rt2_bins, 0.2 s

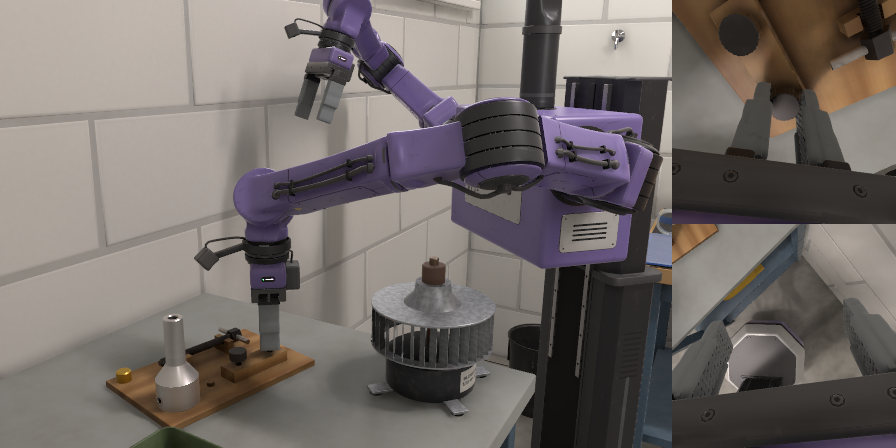R 416 -179 354, 34 7 -94, 19 -98 0, 94. L 563 137 50, 0 0 -100, -14 -99 0, 24. Camera 694 990 440, -26 -93 -24, -96 27 0

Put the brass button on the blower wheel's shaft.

0 128 128 128 128 128 128 0 128 128 128 128 128 128 255
